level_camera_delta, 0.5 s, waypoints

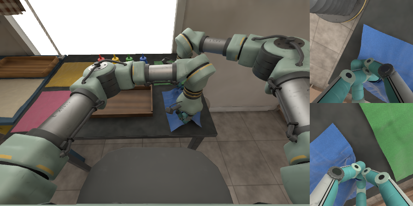R 124 461 509, 0 100 8, 86 -5 50, 10, tips 0 -1 146, -13 3 141, -22 12 145. L 125 460 285, 1 100 -9, -87 5 49, 9, tips 0 -2 142, -21 13 130, 10 -3 133. Base. Head 0 50. Camera 510, 0 77 64, 100 0 0

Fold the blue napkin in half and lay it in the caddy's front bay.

R500470500500500500501t500510494i499489496m509496496 L500470500500500501491t500499499i510494509m486501508 B500500500
